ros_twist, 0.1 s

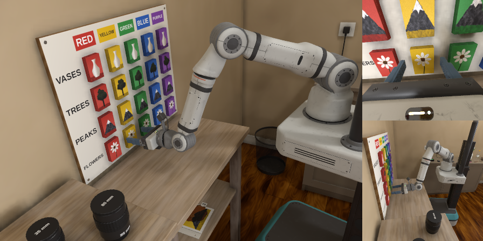R 621 454 862, 97 18 -13, 18 -98 0, 79. Camera -200 1028 1436, 62 -63 -47, -74 -66 -9

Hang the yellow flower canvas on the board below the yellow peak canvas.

twist: {linear: {x: -0.162, y: -0.027, z: 0.091}, angular: {x: -0.03, y: 0.06, z: 0.01}}
gripper: {position: 0.110}
